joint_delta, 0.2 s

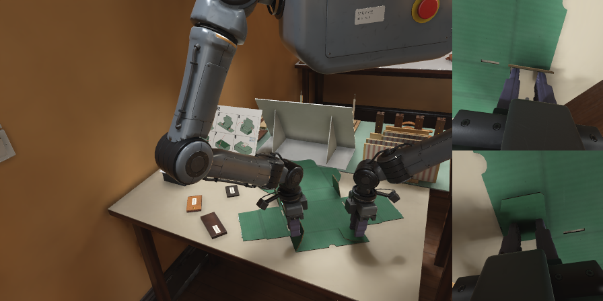R joints -19 21 -53 87 1 -55 -35, 108 -86 799, 0 7 -100, 100 -2 0, 25. L joints -21 29 -50 98 -6 -59 -30, 112 118 839, 0 -7 -100, -100 3 0, 25. Torso joints 692. Base. Camera -652 327 1565, 88 -4 -48, -10 -99 -11

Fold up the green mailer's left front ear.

R503495498491502503500500 L518479477460521513492500 B500500500
